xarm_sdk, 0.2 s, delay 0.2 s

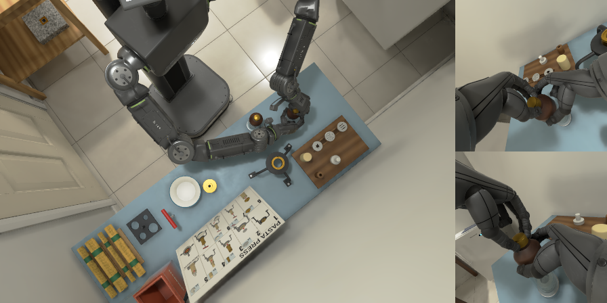R 560 139 124, -32 85 -42, 94 35 0, 46, tips 14 10 104, 21 68 105, 6 70 105, -8 37 47, -19 35 42. L 560 138 165, 0 0 -100, -96 -28 0, 17, tips 13 -24 104, 20 -53 105, 6 -54 105, -8 -34 53, -17 -33 48. Base. Camera 525 -231 1255, -5 7 -100, 75 66 0
right.set_servo_cartesian([560.1, 139.0, 124.4, -179.9, -65.4, 110.6])
right.set_gripper_position(483)
right.move_thumb(14.0, 10.5, 104.3)
right.move_index(21.0, 68.1, 105.4)
right.move_middle(6.2, 69.7, 105.3)
right.move_ring(-8.1, 36.6, 46.5)
right.move_little(-18.8, 35.1, 42.4)
left.set_servo_cartesian([560.4, 137.7, 165.1, 179.8, 0.2, -73.5])
left.set_gripper_position(176)
left.move_thumb(13.1, -24.3, 104.3)
left.move_index(19.9, -52.8, 105.0)
left.move_middle(5.5, -54.4, 104.7)
left.move_ring(-8.3, -33.5, 52.6)
left.move_little(-17.5, -33.0, 48.0)
base.move(0.0, 0.0, 0.0)

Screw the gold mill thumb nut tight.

right.set_servo_cartesian([559.9, 139.2, 121.9, -179.5, -65.3, 110.3])
right.set_gripper_position(327)
right.move_thumb(13.0, 35.2, 99.5)
right.move_index(19.1, 56.0, 103.4)
right.move_middle(5.2, 56.6, 103.3)
right.move_ring(-8.2, 36.7, 46.5)
right.move_little(-18.5, 35.1, 42.3)
left.set_servo_cartesian([559.1, 138.0, 164.4, 179.3, -0.3, -125.1])
left.set_gripper_position(8)
left.move_thumb(14.0, -44.6, 97.4)
left.move_index(18.9, -42.8, 101.9)
left.move_middle(4.5, -44.4, 100.7)
left.move_ring(-8.2, -33.5, 49.4)
left.move_little(-17.4, -33.0, 45.4)
